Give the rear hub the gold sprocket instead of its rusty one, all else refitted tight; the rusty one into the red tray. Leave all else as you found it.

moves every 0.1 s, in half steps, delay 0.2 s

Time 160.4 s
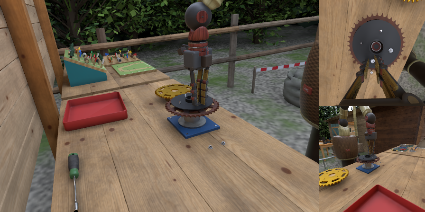C524 R531577426500600499579501562019e606433439

hold
R504496502500508500500
R504496502500546500500
R503496504500590500500
R503496504500616500500
R504496502500620500500
R504496502498620499500
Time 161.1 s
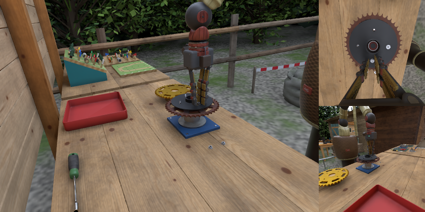C524 R531577427500600499597500526019e606432439

R504496502498622499500
R503498504498622499500
R502498501500622500490
R502496501500622500500
R502496501498614499488
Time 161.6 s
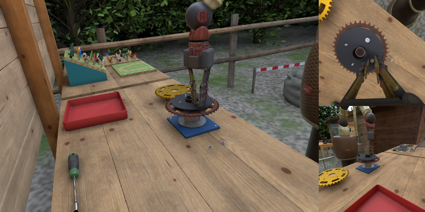C524 R532577427500600499571499429019e606432439

R504496502498574499500
R503496504500532500500
hold
hold
hold
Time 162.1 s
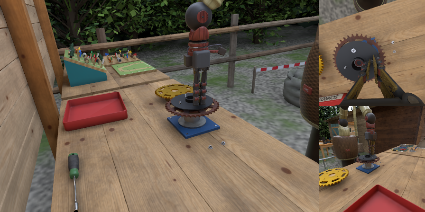C524 R532577427500600500513500401008e606432439

R500496500498498499497
hold
hold
hold
hold
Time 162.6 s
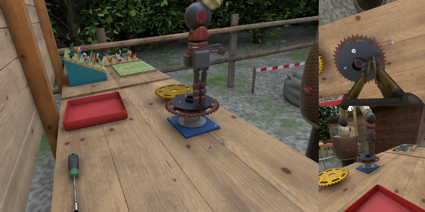C524 R532577427501600499514499401007e606433439

hold
R500496500499460502500
R500496500499420502500
R500496500499396502500
R500496500499394502500
R500496500499394502500
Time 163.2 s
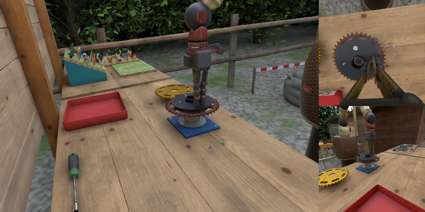C524 R532577427501600499545499411007e606433439

R500496500499394502500
R500496500499394502500
R500496500499392502500
R501496498501392503500
R503494499501400503500
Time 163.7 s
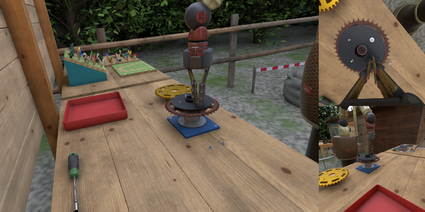C524 R531577427501600499596499471007e606433439

R502490501499434502500
R502486501
hold
R502492501500500500500
hold
